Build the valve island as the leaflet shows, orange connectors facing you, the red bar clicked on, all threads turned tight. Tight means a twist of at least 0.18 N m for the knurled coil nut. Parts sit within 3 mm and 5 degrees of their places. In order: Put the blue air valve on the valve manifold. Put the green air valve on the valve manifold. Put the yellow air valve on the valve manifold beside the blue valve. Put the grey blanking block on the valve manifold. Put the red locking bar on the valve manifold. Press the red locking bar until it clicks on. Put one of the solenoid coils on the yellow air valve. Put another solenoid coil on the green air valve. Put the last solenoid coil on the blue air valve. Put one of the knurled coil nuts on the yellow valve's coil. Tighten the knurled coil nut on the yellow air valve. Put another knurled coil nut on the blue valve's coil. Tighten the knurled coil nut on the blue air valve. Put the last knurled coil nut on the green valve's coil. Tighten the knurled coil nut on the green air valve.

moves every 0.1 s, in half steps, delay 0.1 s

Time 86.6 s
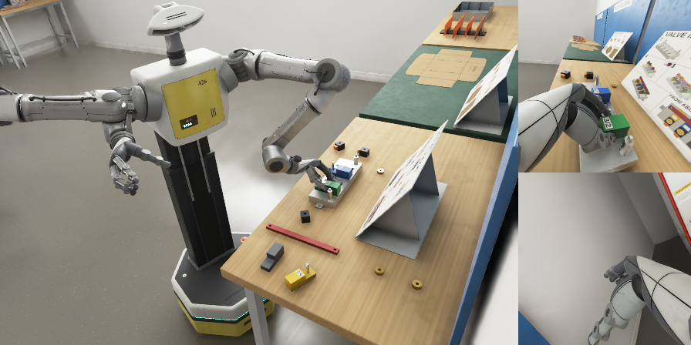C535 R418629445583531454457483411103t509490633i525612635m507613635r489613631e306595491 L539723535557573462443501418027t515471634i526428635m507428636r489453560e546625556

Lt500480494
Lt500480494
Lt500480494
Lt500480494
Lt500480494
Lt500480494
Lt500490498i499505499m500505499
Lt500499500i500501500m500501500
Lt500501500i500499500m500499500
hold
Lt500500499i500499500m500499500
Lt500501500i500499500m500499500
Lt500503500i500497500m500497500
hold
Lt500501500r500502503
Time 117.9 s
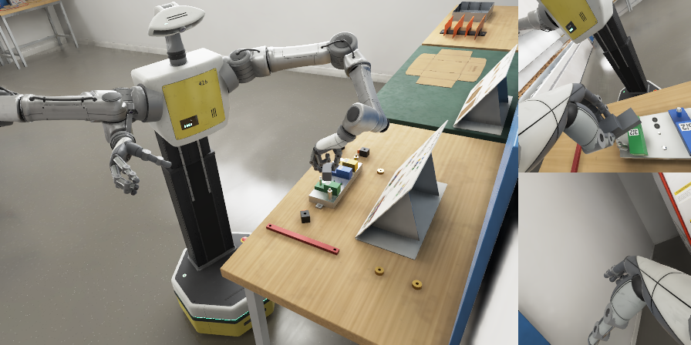C535 R418629445583531454457483411103t509490633i525612635m507613635r489613631e305595491 L539699529500600500599500487027t515472634i526429636m507429635r489453560e565620603

L518504527500462500500t499478493
L517506525500462500500t499478493
L517506523500462500500t499477493
L517506525500462500500t499477493
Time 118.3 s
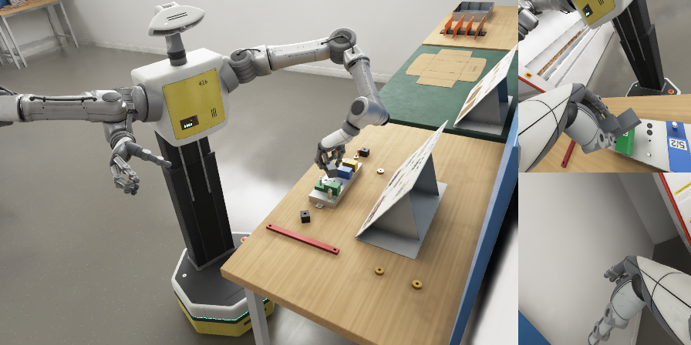C535 R418629445583531454457483411103t509490633i525612635m507613635r489613631e305595491 L542700534500600501599500511027t515472634i526429636m507429635r489453560e565620612

L517506525498460499500t499477493
L515508524498460499500t498478493
L516508522497462501500t498478493
L516510520499462502500t498478493
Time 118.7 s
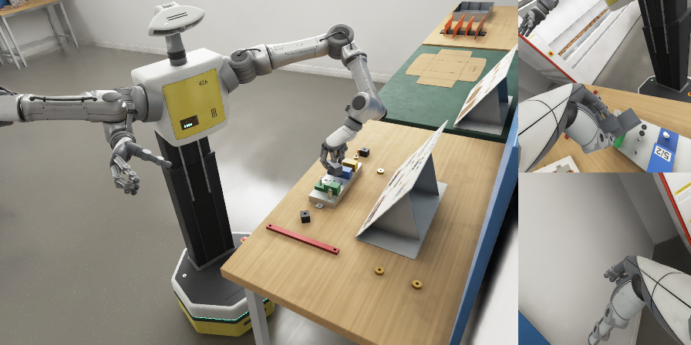C535 R418629445583531454457483411103t509490633i525612635m507613635r489613631e305595491 L546702538500600500592500539027t515472634i526429636m507429635r489453560e565619623

L514512520500462500500t498477493
L511514518500462500500t498477493
L509516518500462500500t498477493
L508518513498462499500t498478493
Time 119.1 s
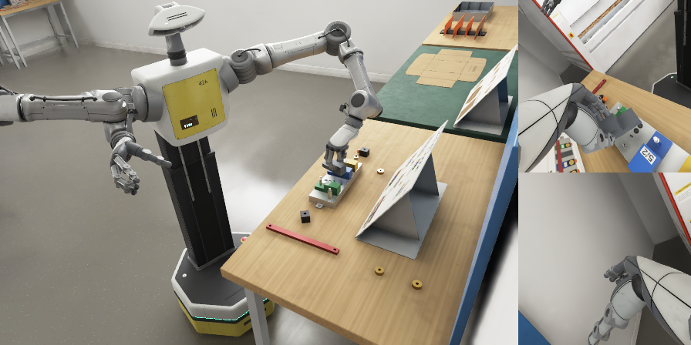C535 R418629445583531454457483411103t509490633i525612635m507613635r489613631e305595491 L549705542499600500578500562027t515472634i526429636m507429635r489453560e564618632

L505526510498466499500t498478493
L504534508500470500500t498478493
L501540504501482498500t498477493
L497540503t498477493
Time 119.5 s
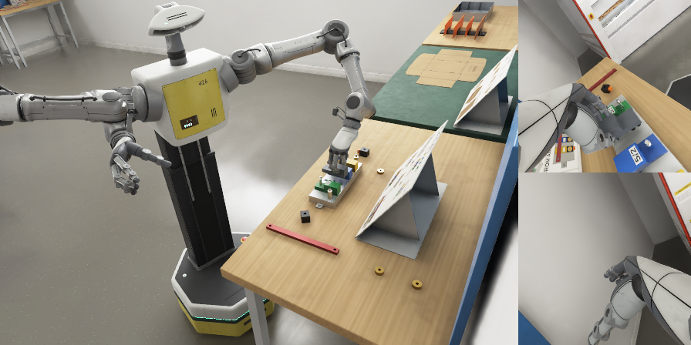C535 R418629445583531454457483411103t509490633i525612635m507613635r489613631e306595491 L551711544499600500560500580027t515472634i526429636m507429635r489453560e563619637

L497526501t498477493
Lt498477493
Lt498478493
Lt498478493
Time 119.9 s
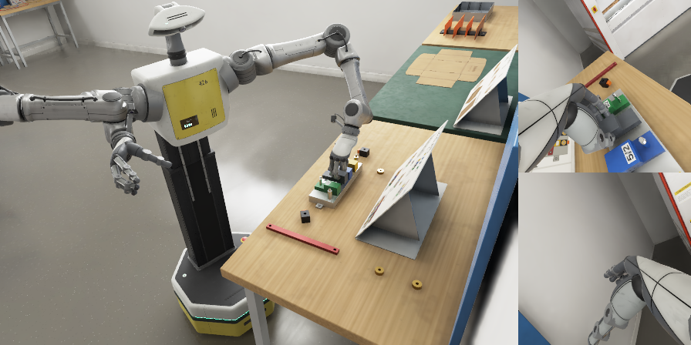C535 R418629445583531454457483411103t509490633i525612635m507613635r489613631e306595491 L551717544500600500558500582027t515472634i526429636m507429635r489453560e563622636

Lt498478493
Lt498477493
L497496501t498477493
L496496499t498477493
Lt498477493
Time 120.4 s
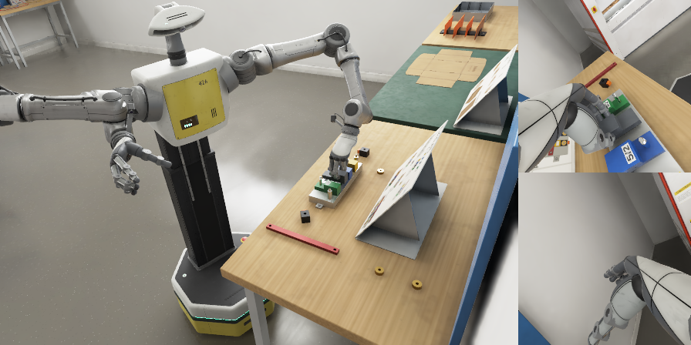C535 R418629445583531454457483411103t509490633i525612635m507613635r489613631e306595491 L551717544500600500558500582027t515472634i526429636m507429635r489453560e563622636

Lt497478493
Lt497478493
Lt497478493m500510496
Lt497477493
Lt497477493
Lt497477493
Lt497478493
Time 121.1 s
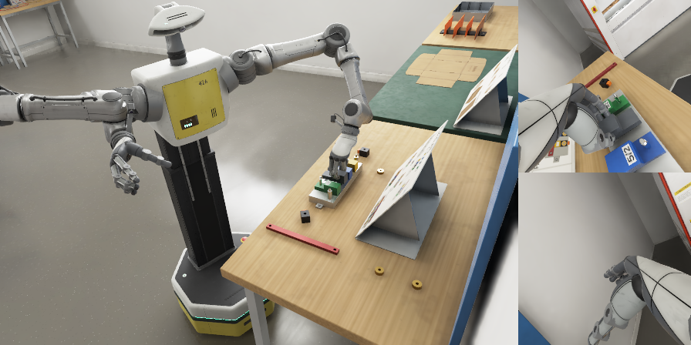C535 R418629445583531454457483411103t509490633i525612635m507613635r489613631e306595491 L551717544500600500558500581027t515472634i526429636m507429635r489453560e563622635

Lt497478493
Lt497478493
Lt497478493
L497500501499500502500t497477493
L496504501501498503500t497477493
L493506502501498503500t497477493
L496508501t497478493
L497508501t497478493
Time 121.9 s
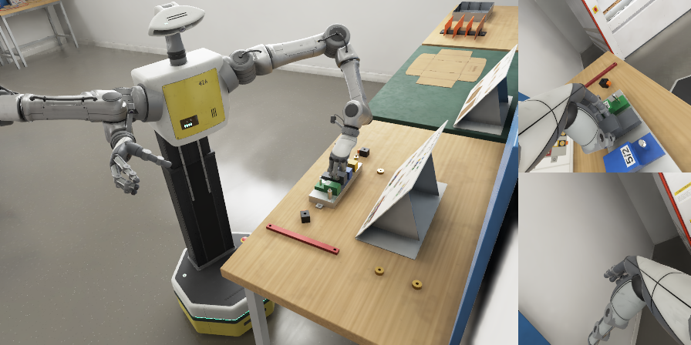C535 R418629445583531454457483411103t509490633i525612635m507613635r489613631e306595491 L550718544499600501557500582027t515472634i526429636m507429635r489453560e563622635

L497508501t497478493
L497508501t497478493
L497510501t497477493
L499508502t497477493i498511497
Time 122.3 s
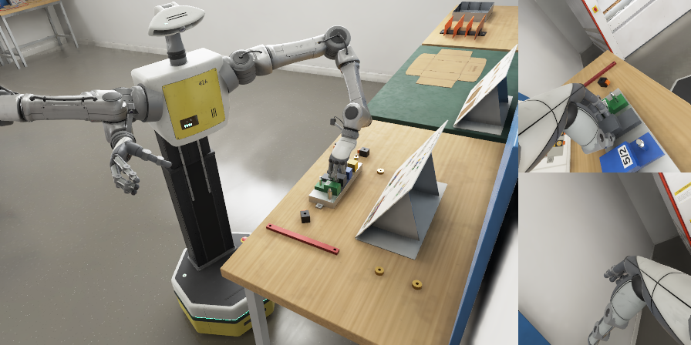C535 R418629445583531454457483411103t509490633i525612635m507613635r489613631e306595491 L550720544498600501557500582027t515472634i526429635m507429635r489453560e564624634

L499508502502500501500t497476493
Lt497476492i498512496
Lt497476492m499510496
Lt498475492
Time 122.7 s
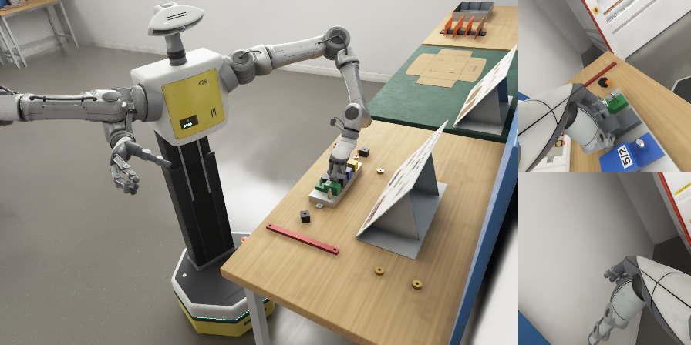C535 R418629445583531454457483411103t509490633i525612635m507613635r489613631e306595491 L550720544498600500557501582027t515472634i526429635m507429635r489453560e564625634

Lt498473491i498512496m499511496
L499504502t498471490i498513496m499512496
L499502502502500501500t498471490
L499506502t498471490
Lt498473491
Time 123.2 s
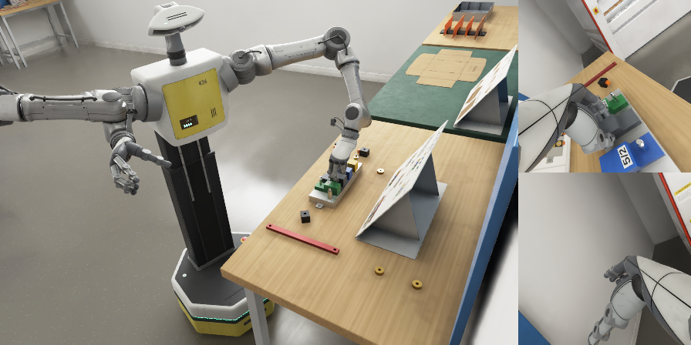C535 R418629445583531454457483411103t509490633i525612635m507613635r489613631e306595491 L550720544497600500557502582026t515472634i525429635m507429635r489453560e564625635

L497508501t497475492i499512497m499511497
Lt497476493i499511497m499510497
Lt497477493
Lt497479494i498510497m500508497
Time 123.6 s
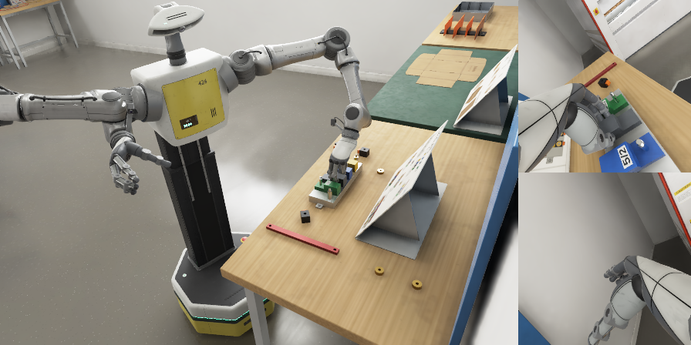C535 R418629445583531454457483411103t509490633i525612635m507613635r489613631e306595491 L550720544497600499557502582027t515472634i526429636m507429635r489453560e564625635

L500498500500500500500t496480494i498509497
Lt496480494
Lt496480494
Lt496480494
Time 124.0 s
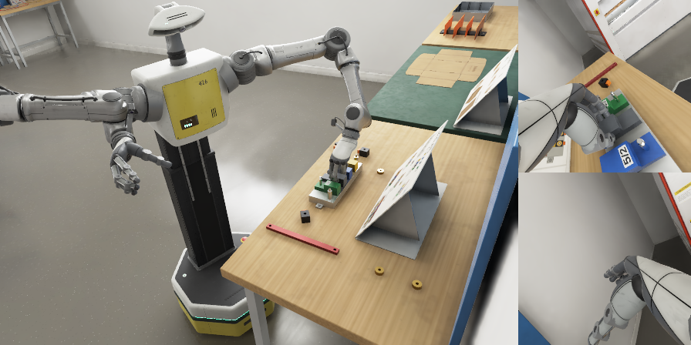C535 R418629445583531454457483411103t509490633i525612635m507613635r489613631e306595491 L550720544497600499557503582027t515472634i525429635m508429635r489453560e564625635

Lt496480494
L497496501500500500500t496480494
Lt496480494
Lt496480494
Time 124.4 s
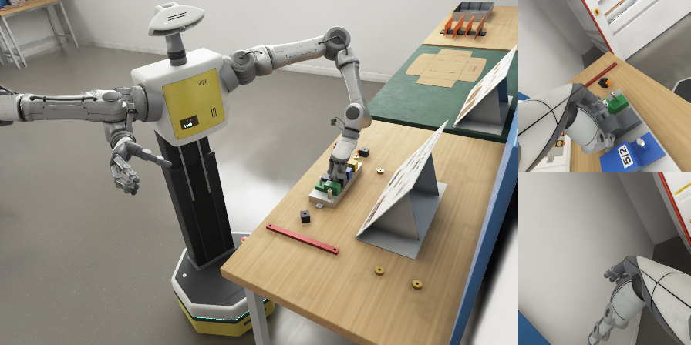C535 R418629445583531454457483411103t509490633i525612635m507613635r489613631e306595491 L550720544497600499557503582027t515472634i525429635m508429635r489453560e563625635

Lt496480494
L497498501t497488497i500506498m499505498
Lt500498500i500501500m500501500
Lt500501500i500499500m500499500
hold
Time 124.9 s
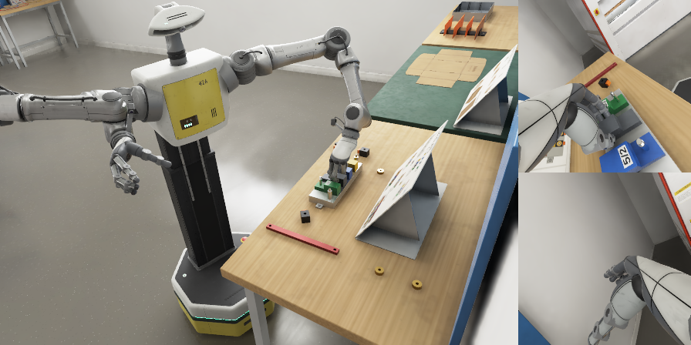C535 R418629445583531454457483411103t509490633i525612635m507613635r489613631e306595491 L550720544497600499557503582030t515474634i525428635m508428636r489453560e563625635

Li500499500m500499500
Lt500500499i500499500m500499500
Lt500502500i500497500m500497500
Lm500496500
hold
Lt500499500
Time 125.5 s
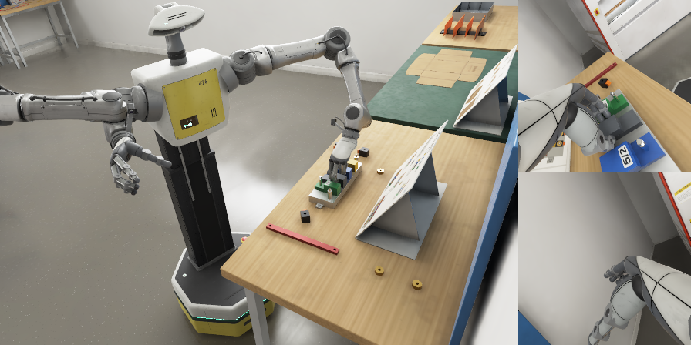C535 R418629445583531454457483411103t509490633i525612635m507613635r489613631e306595491 L550720544497600499557503582035t514476634i525425635m508426635r489453560e563625635

Lm501497500
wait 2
L497480501
L496458501t500501500i500498500m500495501
L491436490t500502500i500497500m499496500r500502505
L481430476m499498500r500501505
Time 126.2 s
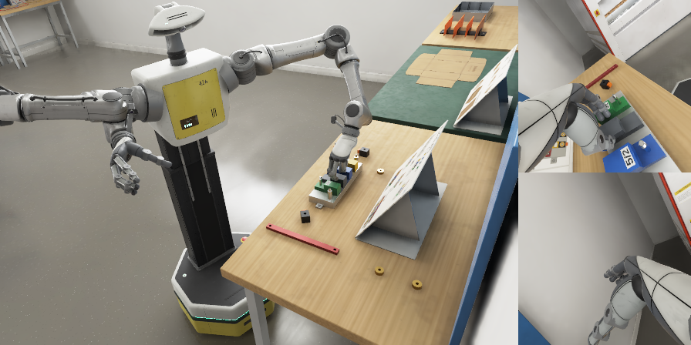C535 R418629445583531454457483411103t509490633i525612635m507613635r489613631e306595491 L550716544497600499557503582036t514475634i525424635m509422635r489453560e563623636

L461448446m499500500r500501506
L444472422m499501500r500501505
L435488406r500502505
L435494406501500498500r500502504
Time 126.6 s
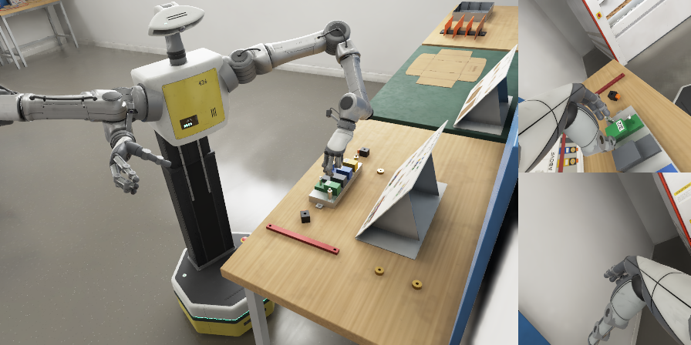C535 R418629445583531454457483411103t509490633i525612635m507613635r489613631e306595491 L543706534497600499557502582040t514477634i525422635m507421635r489455567e564618629

L434498408
L434500410
L432504409
L434508408499498497500
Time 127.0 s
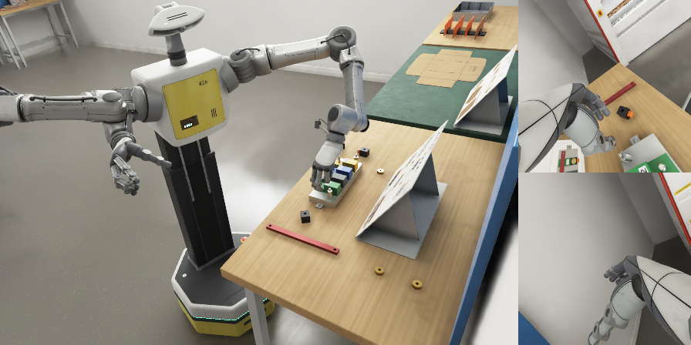C535 R418629445583531454457483411103t509490633i525612635m507613635r489613631e306595491 L530706514498600500557501582039t514477634i525422635m507421635r489457571e565618608

L434514410
L436520410
L440530416
L446538424499500497500
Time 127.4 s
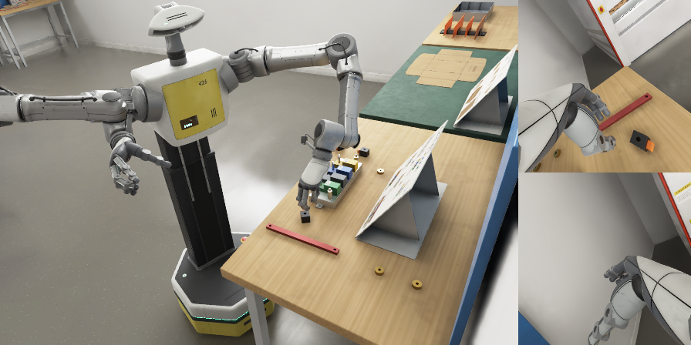C535 R418629444583531454457483411103t509490633i525612635m507613635r489613631e306595491 L516709494499600500557500582039t514477634i525422635m507421635r489457571e560618584

L463540449
L479536474
L492524493
hold
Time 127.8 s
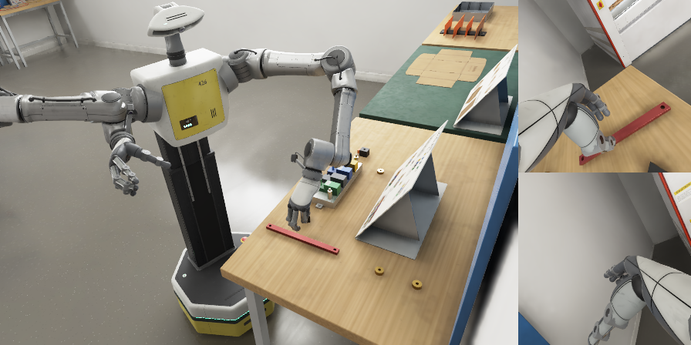C535 R417629444583531454457483411103t509490633i525612635m507613635r489613631e305595491 L508717482500600501557499582039t514477634i525422635m507421635r489457571e554623569

hold
L501498503
hold
hold
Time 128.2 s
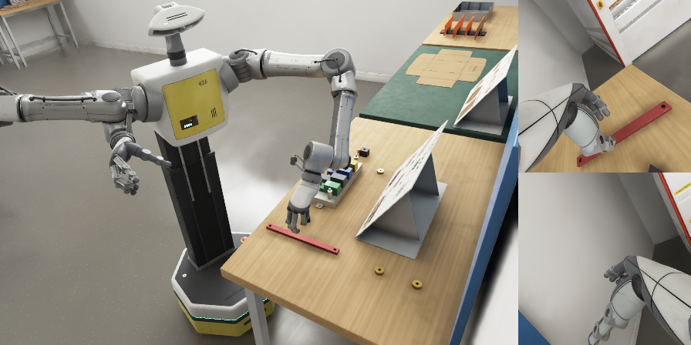C535 R418629445583531454457483411103t509490633i525612635m507613635r489613631e305595491 L508718482500600500557500582039t514477634i525422635m507421635r489457571e554624569

hold
hold
L502498505
hold
hold
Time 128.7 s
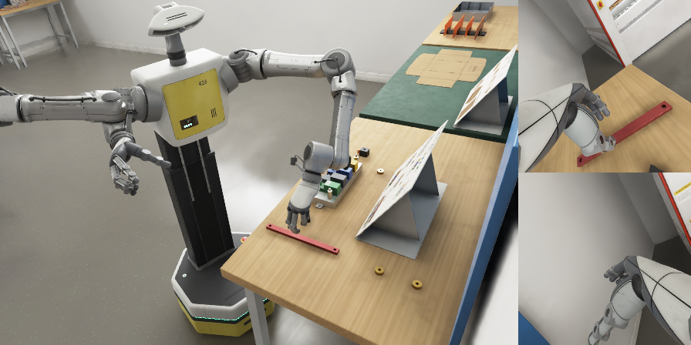C535 R418629445583531454457483411103t509490633i525612635m507613635r489613631e305595491 L508718482500600500557500582039t514477634i525422635m507421635r489457571e554624569

hold
L501512503
L501528503
L499546502
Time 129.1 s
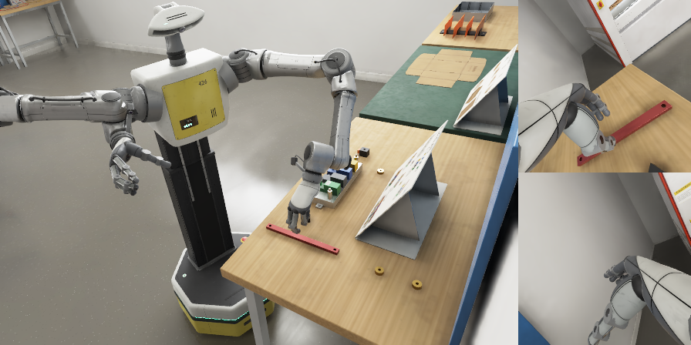C535 R418629445583531454457483411103t509490633i525612635m507613635r489613631e305595491 L508719482500600500557500582039t514477634i525422635m507421635r489457571e554625569

L499554502
L499550504
L501538504
L501520504
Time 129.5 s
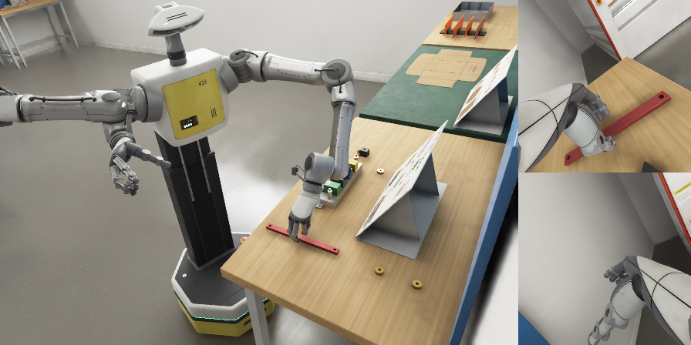C535 R418629444583531454457483411103t509490633i525612635m507613635r489613631e305595491 L508729482500600500557500582039t514477634i525422635m507421635r489457571e554633568

hold
hold
hold
L499502502
L499504502
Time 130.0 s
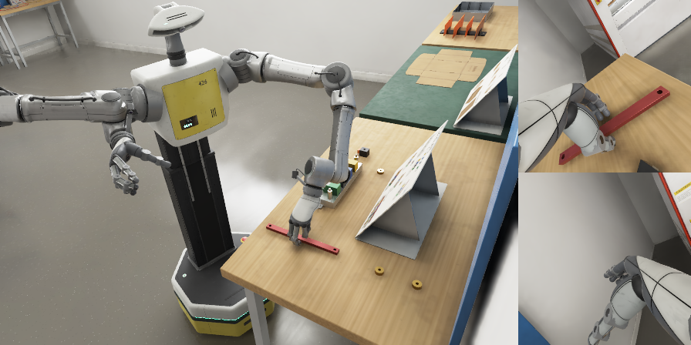C535 R418629445583531454457483411103t509490633i525612635m507613635r489613631e305595491 L508732482500600500557500582039t514477634i525422635m507421635r489457571e554635567

L499506502
L501506503
L501506503499500497500
L499506502
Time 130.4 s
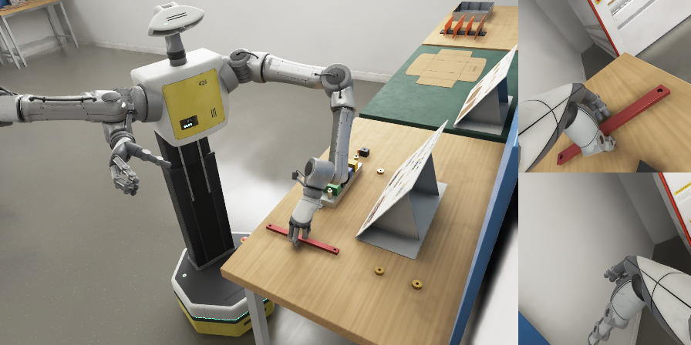C535 R418629444583531454457483411103t509490633i525612635m507613635r489613631e305595491 L508734482500600500557500582039t514477634i525422635m507421635r489457571e553637567

hold
L501498503i500499500
hold
Li500498500
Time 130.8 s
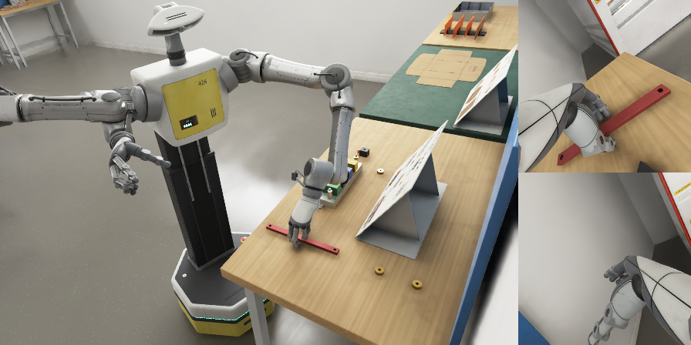C535 R417629445583531454457483411103t509490633i525612635m507613635r489613631e305595491 L508734482501600500557500582040t514477634i526422635m507421635r489457571e553636567

Li500499500
hold
hold
L501500504499500502500t500499500m500501500
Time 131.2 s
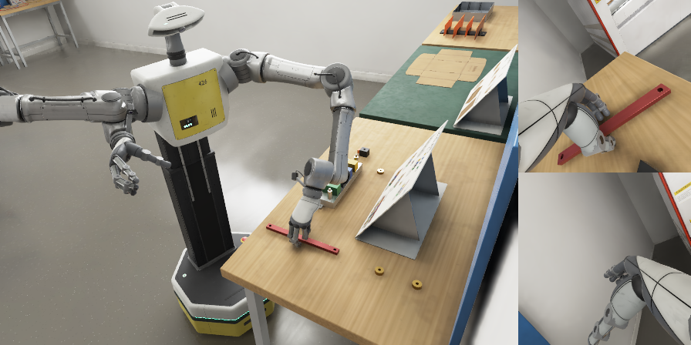C535 R418629445583531454457483411103t509490633i525612635m507613635r489613631e305595491 L508734482501600500557500582040t514477634i526421635m507421635r489457571e553636567

Lt501496500i500504500m500505500
L500498506t501493500i500508500m500508500
Lt502490500i500510500m500510500
Lt502490500i500511500m500511500
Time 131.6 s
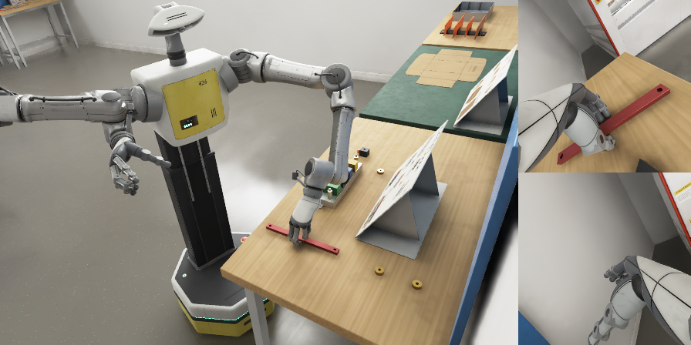C535 R418629445583531454457483411103t509490633i525612635m507613635r489613631e305595491 L508734482500600500557500582029t515472634i526427635m507427635r489457571e553636568

Lt501491500i500504500m500505500
Lt500498500i500505500m500499500
L501500503t500494498i499504499m500504498
L501498503t502477491i498512496m499514494r500499497
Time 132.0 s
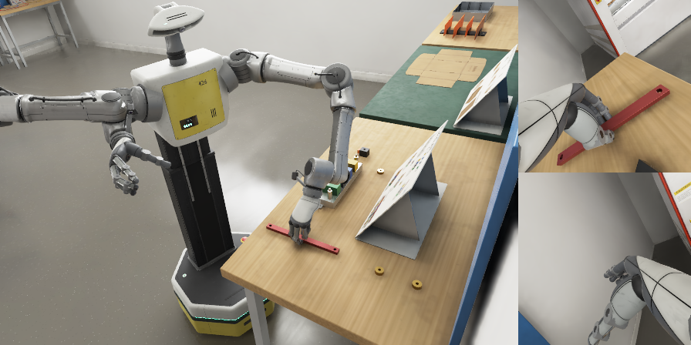C535 R418629445583531454457483411103t509490633i525612635m507613635r489613631e305595491 L508733482500600500557500582018t516467634i526433636m507432636r489457571e553636568

L499482502t505462481i496520491m499521490r500500497
L501462503500498500500t505459478i496522490m499521489r500500497
L504438508500490500500t505458478i497523490m498522489r500500497
L509426516500480500500t505459478r500500497
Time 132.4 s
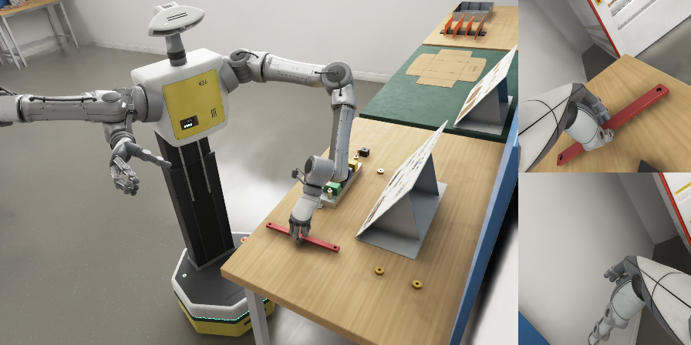C535 R418629444583531454457483411103t509490633i525612635m507613635r489613631e305595491 L508730482500600500556500583014t516464633i524435635m510435635r489457568e554633568

L519428530500470500500t505461480i497519492m494521489r500500497
L528442541502466501500t504465484i495515494m494520490r500499497
L536456550502464501500t504471488i495512496m494517492r500499497
L539466554502464501500t503474490i496511496m494516493r500499497
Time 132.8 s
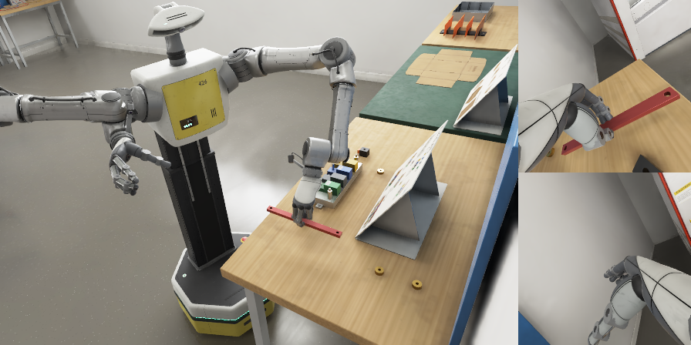C535 R417629445583531454457483411103t509490633i525612635m507613635r489613631e305595491 L512717487500600500540501592013t516465633i527436635m512434635r489456564e553612569

L541470559500464500500t503477492i497510497m495514494e475412506
L541474559500464500500t503479492m497513494r500499498e487434521
L542480557501468498500t503479493m498512495e513472549
L541486554503470499500t503478492r500498499e527496562
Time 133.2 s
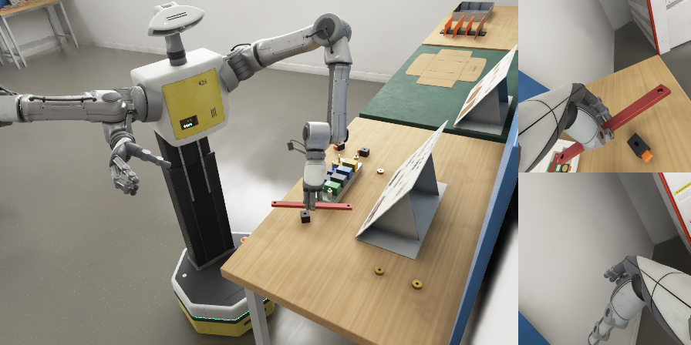C535 R418629444583531454457483411103t509490633i525612635m507613635r489613631e305595491 L520711498499600499514501599015t516465634i525435635m507435635r489455561e549593572

L540490556503472499500t504474490i498513495m500514494e528504565
L542488561501468498500t504473489e525504568
L545490566501466498500t504472489i498514495m499514493e525506574
L545490566501464498500t504472489e523508575
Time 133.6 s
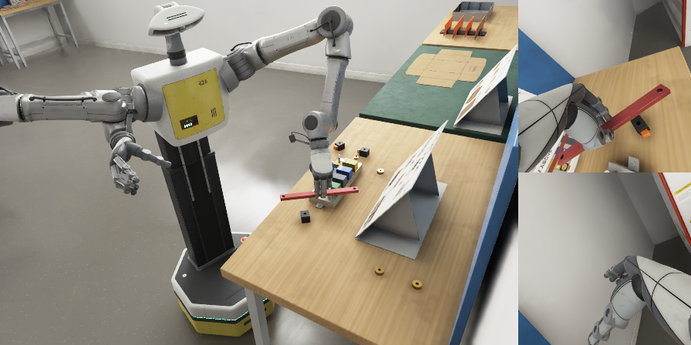C535 R418629445583531454457483411103t509490633i525612635m507613635r489613631e305595491 L529708510499600500492500600014t516465634i525435635m507435636r489453560e555593587

L545490566501464498500t504472489e519510574
L546492564500464500500t503472489e516514575
L546494564500464500500t503472489e516520577
L546496564500464500500t503472489e513528579
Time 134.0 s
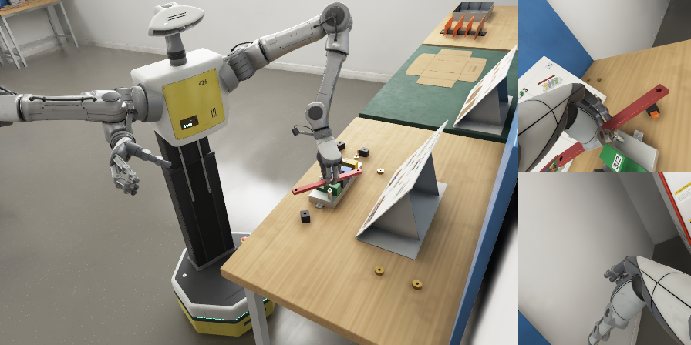C535 R418629445583531454457483411103t509490633i525612635m507613635r489613631e305595491 L538707523500600500467500594014t516465634i525435635m506435635r489453560e559595604

L544496562501464498500t503472489e511532578
L542500561501464498500t503472489e508534575
L541502559501462498500t503472489e505534565
L539502554501462498500t503472489e503534558
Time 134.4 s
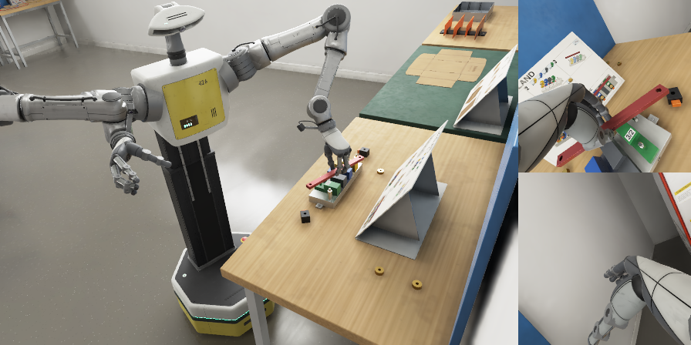C535 R418629445583531454457483411103t509490633i525612635m507613635r489613631e305595491 L548707536500600500443500582014t516465634i525435635m506435635r489453560e561601621

L534504548500464500500t503472489e501532547
L528508541500466500500t503472489e500528530
L519514530501472498500t502472489e504528514
L509522516501480498500t502472489e508528501
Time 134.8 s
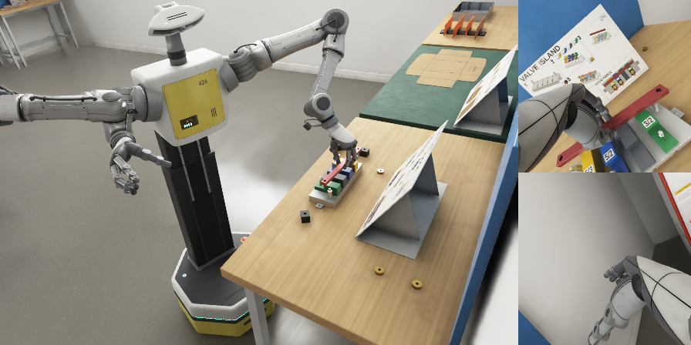C535 R418629445583531454457483411103t509490633i525612635m507613635r489613631e306595491 L556708547499600500422499563014t516465634i525435635m506435635r489453560e562609632

L502522507t502472489e505522485
L499512502500496500500t502472489e504510489
Lt502472489
Lt502472489
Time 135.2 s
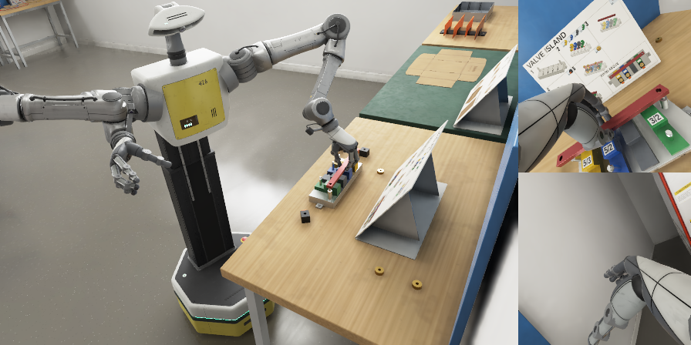C535 R418629445583531454457483411103t509490633i525612635m507613635r489613631e306595491 L557712548500600500418499557014t516465634i525435635m506435635r489453560e563612631

Lt502472489
Lt502472489
Lt501472489
Lt501472489
Lt501472489
L497498501t501472489
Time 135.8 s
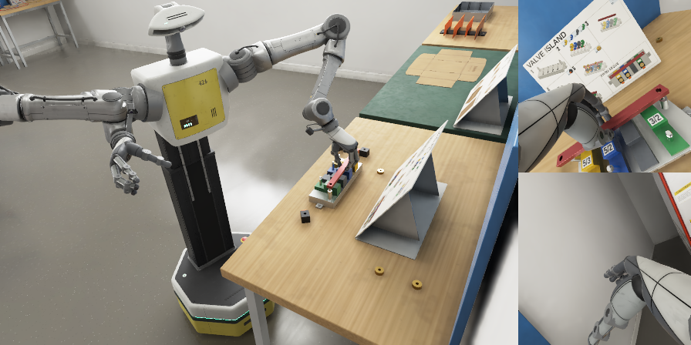C535 R418629445583531454457483411103t509490633i525612635m507613635r489613631e306595491 L557712548500600500418499557014t516465634i525435635m506435635r489453560e563612631

Lt501472489
L498498499t501472489
Lt501472489
Lt501472489
Lt500472489
L497498501499502497500t500472489
L497500501t500472489
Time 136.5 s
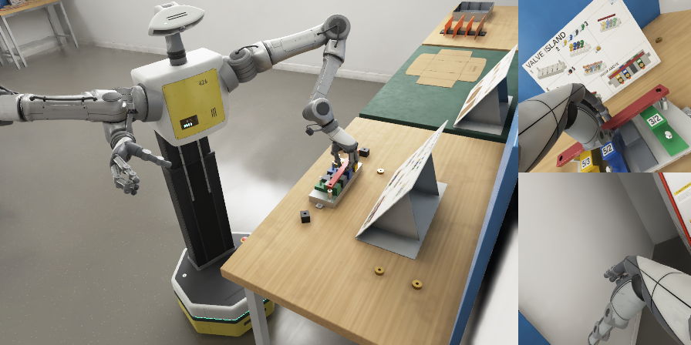C535 R418629445583531454457483411103t509490633i525612635m507613635r489613631e306595491 L557712548500600500418499557014t516465634i525435635m506435635r489453560e563612631

L497502501498502499500t500472489
L497502501498502499500t500472489
L497502501498502499500t500472489
L497506501498502499500t500473489
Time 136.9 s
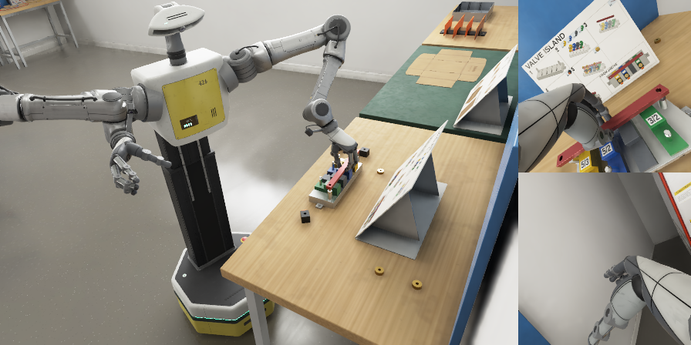C535 R418629445583531454457483411103t509490633i525612635m507613635r489613631e306595491 L557713547501600499419501558014t516465634i525435635m506435635r489453560e563613631

L499508502t500473489
L499510502t499473489
L497508501t499472489
L497508501t499472489
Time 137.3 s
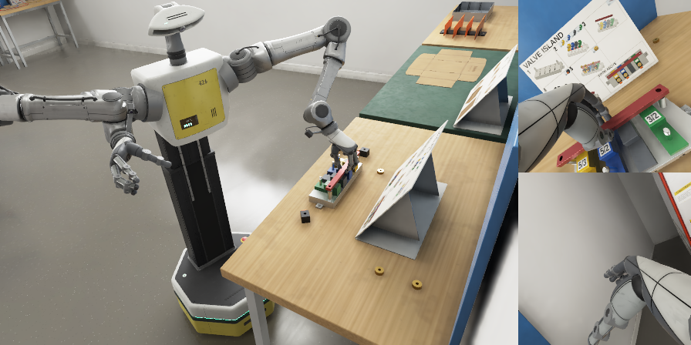C535 R418629445583531454457483411103t509490633i525612635m507613635r489613631e306595491 L557715547501600499419501559014t516465634i525435635m506435635r489453560e563614631

L499506502t499472489
Lt499472489
Lt499472489
Lt499472489
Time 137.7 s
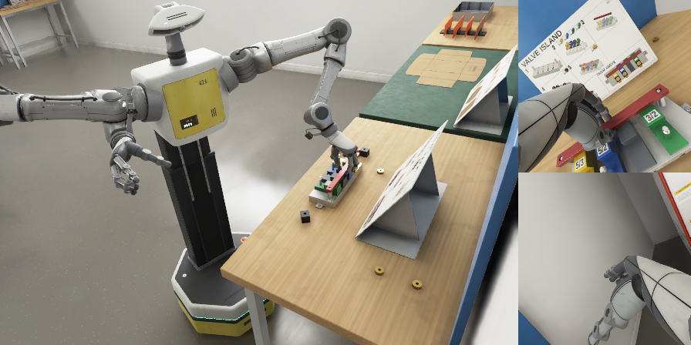C535 R418629445583531454457483411103t509490633i525612635m507613635r489613631e306595491 L557717547501600499419502559014t516465634i525435635m506435635r489453560e563615630

Lt499476491i499512496m500512495
Lt499490497i500505498m500505498
Lt500501500i500499500m499500500
L497500501m500499500
hold
Lt500500499i500499500m500499500
Lt500502500i500498500m500498500
Lt499504500i499496500m500496500
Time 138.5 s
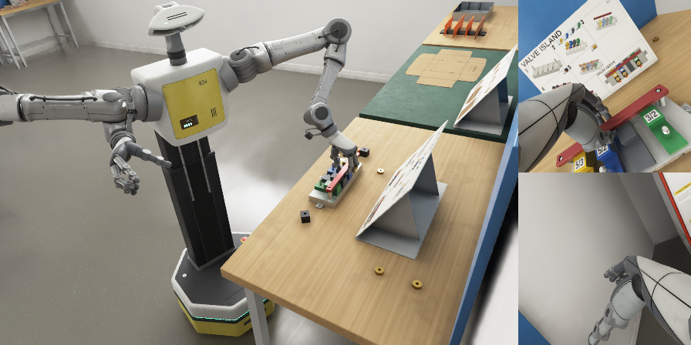C535 R418629445583531454457483411103t509490633i525612635m507613635r489613631e306595491 L556717547501600499419502559019t516468633i525432636m506433636r489453560e563615630

hold
Lt500501500i500497500m500497500r500502504
Li501499500m501499500r500503507
Lr500503507
